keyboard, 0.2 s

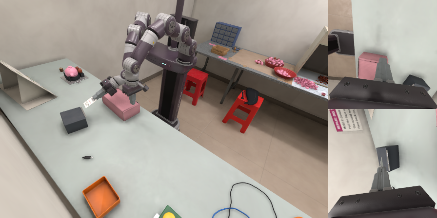R -342 590 725, -72 48 -49, 37 87 31, 0. L -116 563 682, 0 100 0, -66 0 -75, 0. Base. Camera 739, 8 66 75, 99 -12 0

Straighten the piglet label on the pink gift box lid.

R> d33 r1 w32 k1 j3 x1 L> a8 w8
